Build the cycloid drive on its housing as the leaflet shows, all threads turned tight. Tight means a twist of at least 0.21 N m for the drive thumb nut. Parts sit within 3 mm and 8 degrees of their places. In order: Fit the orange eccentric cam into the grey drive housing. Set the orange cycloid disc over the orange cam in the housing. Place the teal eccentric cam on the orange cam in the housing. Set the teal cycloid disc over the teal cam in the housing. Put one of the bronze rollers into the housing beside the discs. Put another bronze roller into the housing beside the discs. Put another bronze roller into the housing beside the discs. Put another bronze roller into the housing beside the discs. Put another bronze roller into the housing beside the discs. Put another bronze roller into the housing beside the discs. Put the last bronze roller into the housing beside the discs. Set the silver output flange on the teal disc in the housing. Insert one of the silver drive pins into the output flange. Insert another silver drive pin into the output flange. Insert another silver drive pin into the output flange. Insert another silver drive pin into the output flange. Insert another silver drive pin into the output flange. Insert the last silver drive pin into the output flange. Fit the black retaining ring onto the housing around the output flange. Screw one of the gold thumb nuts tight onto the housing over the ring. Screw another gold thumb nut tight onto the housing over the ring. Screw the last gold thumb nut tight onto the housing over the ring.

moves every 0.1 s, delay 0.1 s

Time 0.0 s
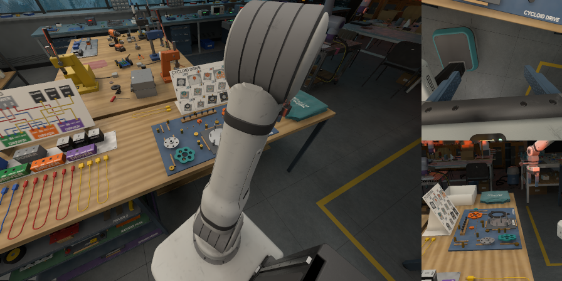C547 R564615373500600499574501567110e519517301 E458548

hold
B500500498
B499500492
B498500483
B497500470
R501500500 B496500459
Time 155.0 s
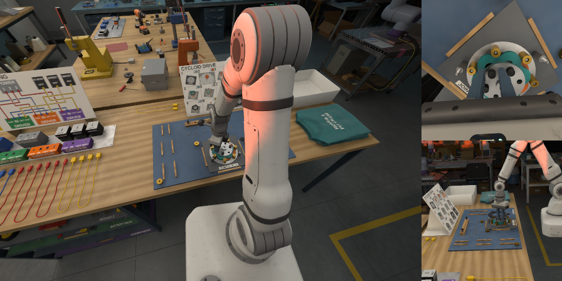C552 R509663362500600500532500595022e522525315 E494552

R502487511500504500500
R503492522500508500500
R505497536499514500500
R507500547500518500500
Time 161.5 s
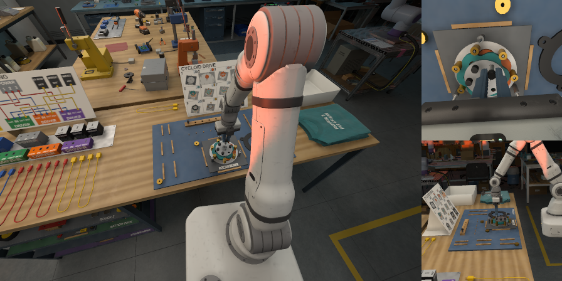C552 R519658372500600499596500528012e527525317 E494552

R500509499
R500512500
R500511500
R500510500
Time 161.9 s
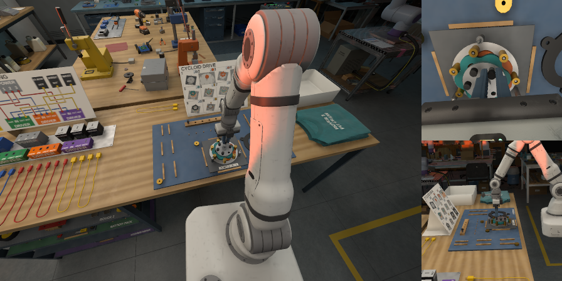C552 R519662372500600499596500528012e527526319 E494552

R500507500
R501504500
hold
hold
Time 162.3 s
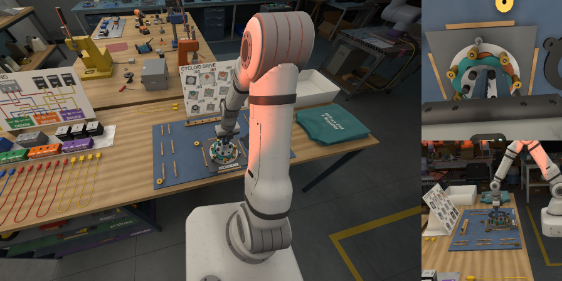C552 R520665372500600499596500529012e527528322 E494552

R500502500500501499510
hold
hold
hold
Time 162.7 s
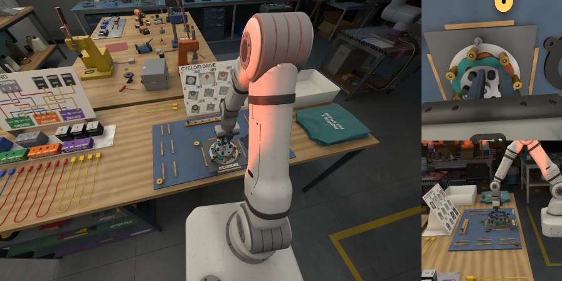C552 R520665372500600499596500528022e527528322 E494552

hold
hold
R500495500
R500491500
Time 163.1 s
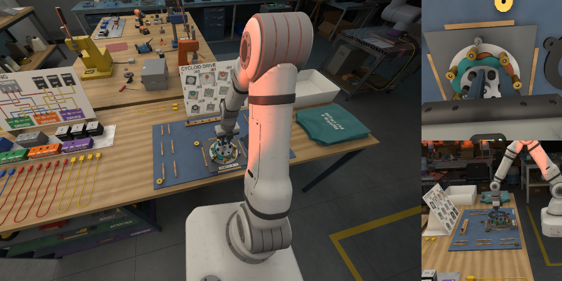C552 R520665372500600499596500528022e526528322 E494552

R500486500
R498484501
R491487507500499500500
R482493514500498500500
